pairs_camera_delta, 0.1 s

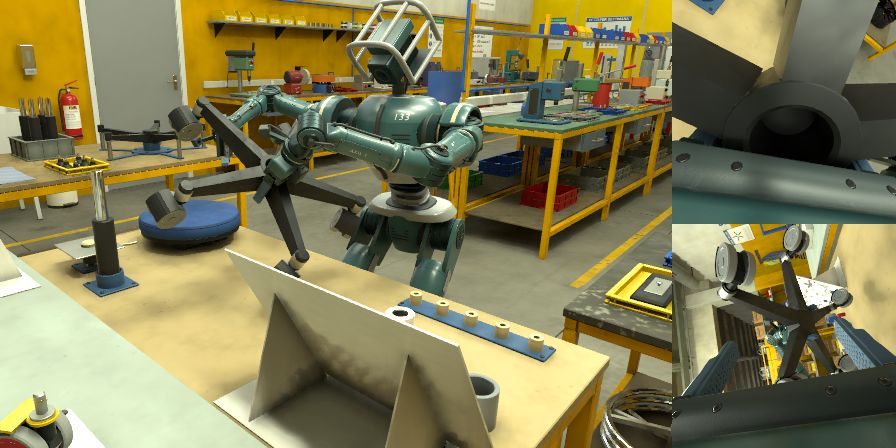R -315 -229 1484, 20 31 -93, -1 95 32, 110. L -156 -84 1269, -50 55 67, 49 -46 75, 90. Base. Camera 556, 1 -95 -30

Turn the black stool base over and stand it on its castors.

R: position x=+1 y=-1 z=+1 rotation rx=-0.1 ry=+0.0 rz=+0.0 grip=+1 | L: position x=+5 y=+12 z=+0 rotation rx=-5.9 ry=+1.7 rz=-5.1 grip=-10 | base forward=+0 left=+0 turn_left=+0.0
